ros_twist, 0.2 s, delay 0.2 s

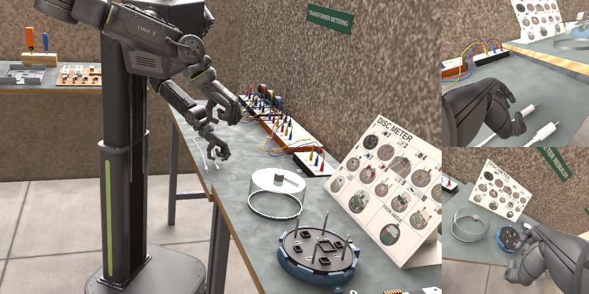R 395 -343 352, 1 0 -100, 98 17 1, 12, tips 14 22 91, 14 57 92, 5 37 62, -8 34 55, -18 33 50. L 237 99 25, 20 -49 -85, -93 -37 0, 11, tips 14 -23 91, 14 -56 92, 5 -37 62, -8 -34 56, -18 -33 50. Base. Camera 717 -1281 731, -30 87 -40, 93 36 8

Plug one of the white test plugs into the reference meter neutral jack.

right_twist: {linear: {x: 0.002, y: -0.003, z: -0.002}, angular: {x: 0.00, y: 0.00, z: 0.00}}
right_gripper: {position: 0.012}
right_thumb: {thumb_x: 0.000, thumb_y: 0.000, thumb_z: 0.000}
right_index: {index_x: 0.000, index_y: 0.000, index_z: 0.000}
right_middle: {middle_x: 0.000, middle_y: 0.000, middle_z: 0.000}
right_ring: {ring_x: 0.000, ring_y: 0.000, ring_z: 0.000}
right_little: {little_x: 0.000, little_y: 0.000, little_z: 0.000}
left_twist: {linear: {x: 0.001, y: -0.003, z: -0.011}, angular: {x: 0.00, y: 0.00, z: 0.00}}
left_gripper: {position: 0.011}
left_thumb: {thumb_x: 0.000, thumb_y: 0.000, thumb_z: 0.000}
left_index: {index_x: 0.000, index_y: 0.000, index_z: 0.000}
left_middle: {middle_x: 0.000, middle_y: 0.000, middle_z: 0.000}
left_ring: {ring_x: 0.000, ring_y: 0.000, ring_z: 0.000}
left_little: {little_x: 0.000, little_y: 0.000, little_z: 0.000}
cmd_vel: {linear: {x: 0.000, y: 0.000}, angular: {z: 0.00}}
